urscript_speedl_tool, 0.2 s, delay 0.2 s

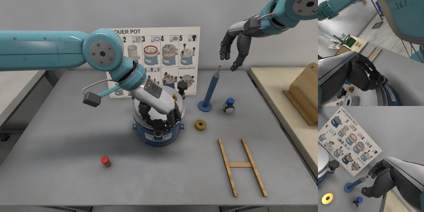R 210 245 381, 0 100 1, -16 -1 99, 42, tips 15 18 124, 21 75 125, 4 75 126. L -1 334 217, 1 100 0, -97 1 23, 32, tips 14 -22 124, 25 -66 125, 4 -71 126. Base. Head 0 50. Camera 1279, 0 77 64, 100 0 0

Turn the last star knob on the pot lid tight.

speedl(in_tool([0.000, 0.000, 0.000, 0.00, 0.00, 0.00]), a=5) # right
rq_move(142) # right
set_thumb([0.000, 0.000, 0.000]) # right
set_index([0.000, 0.000, 0.000]) # right
set_middle([0.000, 0.000, 0.000]) # right
speedl(in_tool([-0.001, 0.000, -0.002, -0.01, 0.01, -0.63]), a=5) # left
rq_move(134) # left
set_thumb([0.007, -0.007, 0.000]) # left
set_index([-0.013, -0.005, 0.000]) # left
set_middle([0.000, 0.008, 0.002]) # left
set_base([0.000, 0.000, 0.00])
set_head([0.00, 0.00])
